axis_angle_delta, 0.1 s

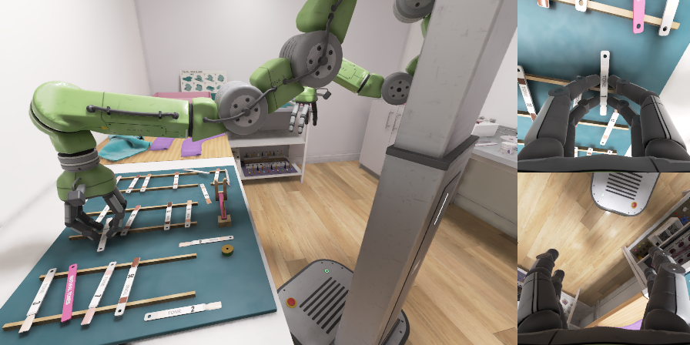R 332 -70 136, 0 0 -100, -28 96 0, 126, tips 18 -74 147, 18 74 147, -18 74 147, -18 -74 147. L 275 651 33, 0 0 -100, 32 95 0, 10, tips 18 13 147, 18 -13 147, -18 -13 146, -18 13 147. Base. Camera -244 660 370, 68 -59 -44, -65 -76 2

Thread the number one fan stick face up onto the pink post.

right position: 0.0 0.0 0.0
left position: 0.0 0.0 -0.1; rotation: 0.76 -0.63 0.18 0.1; thumb: 0.0 0.0 0.0; index: 0.0 -0.1 0.0; middle: 0.0 0.0 0.0; ring: 0.0 0.1 0.0
base: 0.0 0.0 0.0
